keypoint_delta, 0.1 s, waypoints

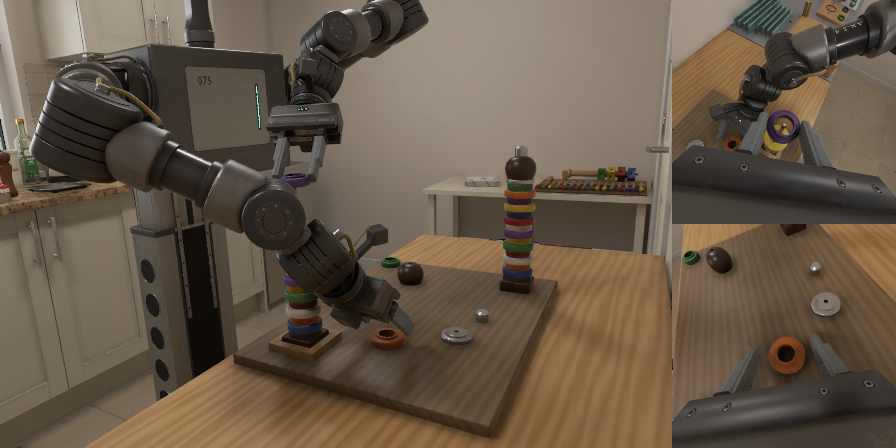R 61 322 715, 47 69 54, 75 0 -66, 70. L -65 85 728, -16 70 -70, -97 0 23, 44. Camera 379, -1 22 97, 100 5 0

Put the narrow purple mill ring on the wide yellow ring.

R501500499499500501499500501 L500567500509499498490499502
